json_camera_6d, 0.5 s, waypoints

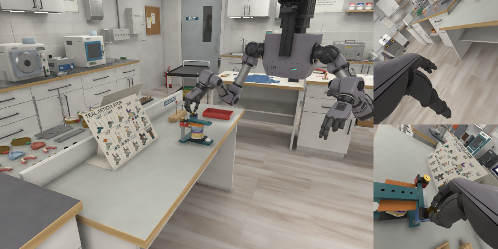R 35 -85 1518, -1 94 35, -89 16 -44, 15, tips 15 32 123, 22 61 125, 5 62 125, -12 41 61, -27 39 55. L 620 35 1090, 0 93 37, 76 -24 60, 96, tips 15 10 124, 26 -103 125, 5 -104 125, -11 -40 66, -27 -37 59. Base. Camera 650, 0 -93 -37
{"right": {"position": [0.035, -0.085, 1.518], "rotation": [0.462, 0.316, -0.828, -0.887, 0.155, -0.436], "gripper": 0.015, "thumb": [0.015, 0.032, 0.123], "index": [0.022, 0.061, 0.125], "middle": [0.005, 0.062, 0.125], "ring": [-0.012, 0.041, 0.061], "little": [-0.027, 0.039, 0.055]}, "left": {"position": [0.620, 0.035, 1.090], "rotation": [-0.649, -0.281, 0.707, 0.760, -0.237, 0.605], "gripper": 0.096, "thumb": [0.015, 0.010, 0.124], "index": [0.026, -0.103, 0.125], "middle": [0.005, -0.104, 0.125], "ring": [-0.011, -0.040, 0.066], "little": [-0.027, -0.037, 0.059]}, "base": [0.000, 0.000, 0.000]}

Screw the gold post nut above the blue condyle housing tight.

{"right": {"position": [0.035, -0.083, 1.519], "rotation": [-0.516, 0.315, -0.797, -0.857, -0.203, 0.474], "gripper": 0.000, "thumb": [0.016, 0.041, 0.121], "index": [0.022, 0.058, 0.124], "middle": [0.005, 0.058, 0.123], "ring": [-0.012, 0.042, 0.059], "little": [-0.027, 0.040, 0.053]}, "left": {"position": [0.620, 0.035, 1.090], "rotation": [-0.649, -0.283, 0.706, 0.761, -0.237, 0.604], "gripper": 0.096, "thumb": [0.015, 0.010, 0.124], "index": [0.026, -0.103, 0.125], "middle": [0.005, -0.105, 0.125], "ring": [-0.011, -0.040, 0.066], "little": [-0.027, -0.038, 0.059]}, "base": [0.000, 0.000, 0.000]}
